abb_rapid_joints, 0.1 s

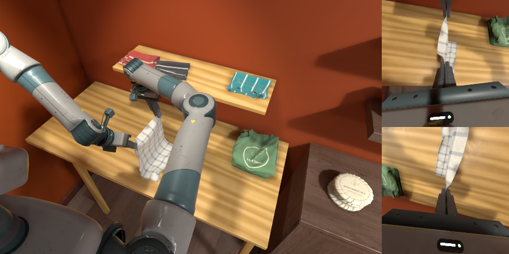R joints 94 7 -95 69 -97 96 -106, 718 -35 220, 11 -23 -97, 23 95 -20, 2. L joints 120 15 -127 136 51 -56 135, 522 10 219, 50 -23 -83, -7 -97 23, 2. Torso joints 740. Base. Camera -9 -333 983, 66 13 -74, 21 -98 2
T_ROB_R: MoveAbsJ [94.2,6.9,-94.6,69.3,-96.6,96.2,-105.7], vmax, fine, tool0;
T_ROB_R: g_MoveTo 1.9;
T_ROB_L: MoveAbsJ [119.9,15.2,-126.8,135.6,50.8,-55.8,135.4], vmax, fine, tool0;
T_ROB_L: g_MoveTo 2.4;
Set_torso [740.3];
Set_base [0.0,0.0,0.0];

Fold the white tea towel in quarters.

T_ROB_R: MoveAbsJ [92.0,1.7,-96.1,63.4,-98.6,94.4,-106.5], vmax, fine, tool0;
T_ROB_R: g_MoveTo 0.0;
T_ROB_L: MoveAbsJ [113.6,20.4,-127.4,136.8,44.5,-60.2,135.4], vmax, fine, tool0;
T_ROB_L: g_MoveTo 0.0;
Set_base [-0.1,-0.2,0.0];
